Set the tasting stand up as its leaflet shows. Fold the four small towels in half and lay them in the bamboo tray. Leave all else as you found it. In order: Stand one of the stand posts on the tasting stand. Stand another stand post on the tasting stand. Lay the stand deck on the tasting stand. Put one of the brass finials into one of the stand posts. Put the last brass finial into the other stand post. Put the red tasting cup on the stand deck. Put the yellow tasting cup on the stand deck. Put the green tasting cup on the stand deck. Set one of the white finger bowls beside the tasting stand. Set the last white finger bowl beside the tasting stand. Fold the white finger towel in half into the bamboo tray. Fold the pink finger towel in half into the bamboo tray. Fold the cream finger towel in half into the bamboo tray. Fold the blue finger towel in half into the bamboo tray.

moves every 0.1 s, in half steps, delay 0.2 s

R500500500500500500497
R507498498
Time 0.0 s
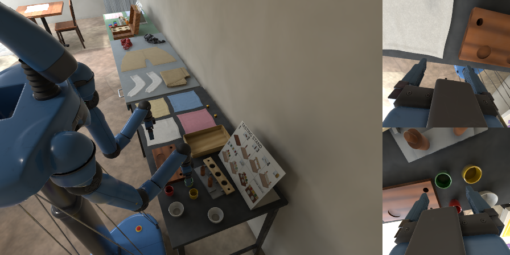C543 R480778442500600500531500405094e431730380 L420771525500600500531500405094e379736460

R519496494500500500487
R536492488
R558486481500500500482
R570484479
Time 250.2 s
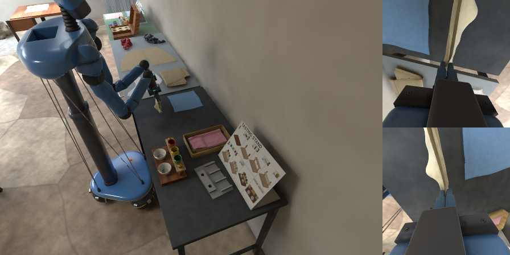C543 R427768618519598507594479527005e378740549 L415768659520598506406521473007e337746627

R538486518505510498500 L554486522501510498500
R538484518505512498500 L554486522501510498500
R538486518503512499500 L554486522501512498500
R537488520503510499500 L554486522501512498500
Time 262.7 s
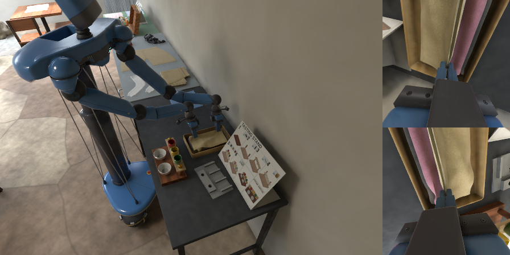C543 R495787532519596477533472410005e412715515 L535788547509596474467528590007e451723576

R493512512501498496500 L497510514
R494510511501498496500 L498508512
R494508511 L498506510
R495506507 L498504506
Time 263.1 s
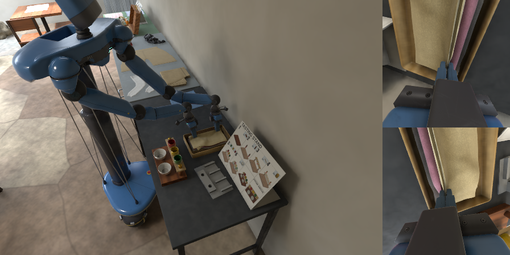C543 R494790535522595479533472410005e410716515 L534790550509596474467528590007e450724577

hold
R497500501503500499500 L501500503
hold
hold
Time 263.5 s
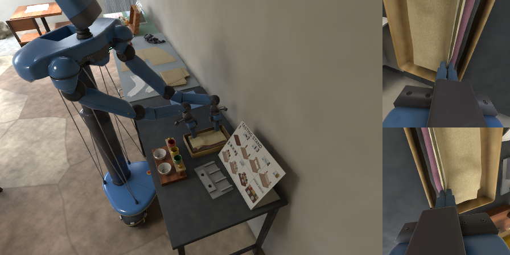C543 R493791536523595479533472410005e409717515 L534791551509596474467528590007e450724578

hold
R497502501500500500525 L502498501500500500523
hold
hold
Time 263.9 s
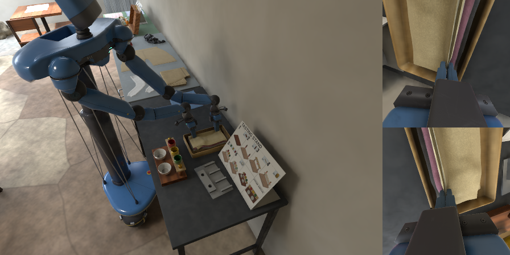C543 R493791536524595480533473410005e409717515 L534792551509596474467528590007e450724578

hold
hold
R500498500
hold
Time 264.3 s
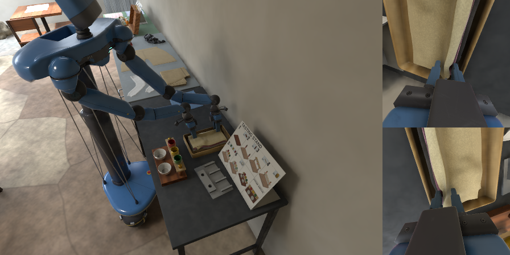C543 R493792536524595480533473410030e409717515 L534791551509596474467528590030e450724578

hold
R499496502 L498496499
R499490502 L497490501
R497484503 L499484504503500499500
R496478505 L498478506
